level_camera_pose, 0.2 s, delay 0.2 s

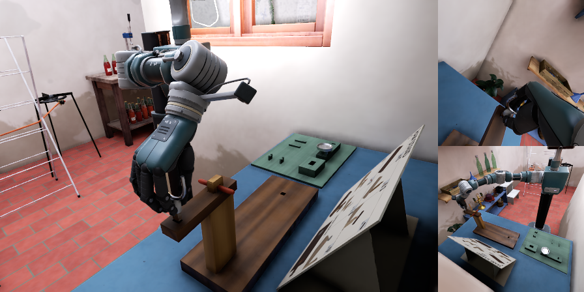R -89 265 360, 0 100 -2, -60 -2 -80, 13, tips 14 30 124, 21 57 126, 4 58 125, -12 52 122, -27 73 109. Camera 525, -3 42 91, 100 7 0
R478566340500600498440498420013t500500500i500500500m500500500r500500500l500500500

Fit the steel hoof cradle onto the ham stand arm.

R477568340500600498440498420000t501520494i500487495m501493497r500501500
